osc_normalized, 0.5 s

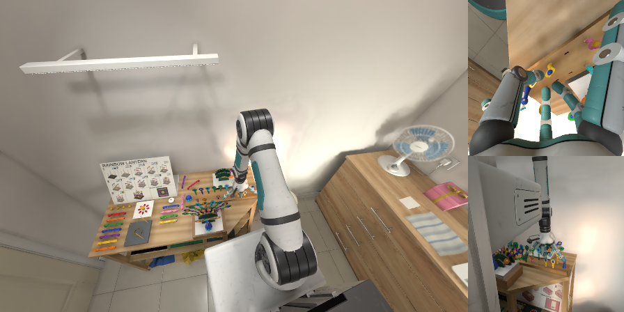R 510 -49 100, 5 -5 -100, 98 -18 6, 22, tips 0 -19 147, 113 -37 129, 11 15 147, -11 15 147, -110 -35 132. Base. Camera 18 161 1037, 63 -22 -74, -32 -95 0

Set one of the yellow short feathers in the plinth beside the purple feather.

[0.027, 0.042, -0.194, -0.036, 0.015, -0.003, 0.71, 0.000, 0.000, 0.000, 0.000, 0.000, 0.000, 0.000, 0.000, 0.000, 0.000, 0.000, 0.000, 0.000, 0.000, 0.000, 0.000, 0.000, 0.000]
